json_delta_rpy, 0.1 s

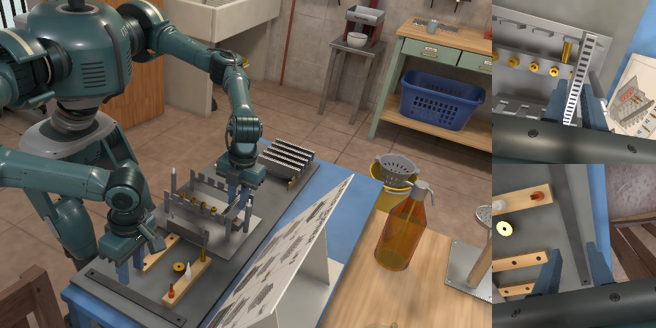R 481 -340 95, 0 0 -100, 3 -100 0, 34. L 550 -30 101, 0 -1 -100, 100 2 0, 19. Base. Camera 901 -760 759, -35 75 -56, 87 48 10

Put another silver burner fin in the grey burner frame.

{"left": {"position": {"x": -0.1, "y": 4.7, "z": 10.4}, "rotation": {"roll": -0.2, "pitch": -0.1, "yaw": 2.3}, "grip": 0.20}}
